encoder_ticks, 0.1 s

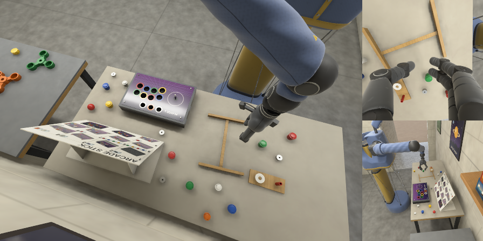R joints 100 21 -119 112 -64 1 11, 651 -31 126, -2 -1 -100, -97 23 2, 34, tips 0 -30 176, 15 26 178, -15 26 178. Torso joints 815. Base. Camera 971 -183 765, -36 -17 -92, -40 92 -1
3188,2284,697,3317,1320,2058,2177,34,0,-30,176,15,26,178,-15,26,178,815,0,0,2048

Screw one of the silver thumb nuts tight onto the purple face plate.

3188,2218,702,3278,1328,2073,2066,21,0,-25,175,15,21,177,-15,20,177,815,0,0,2048
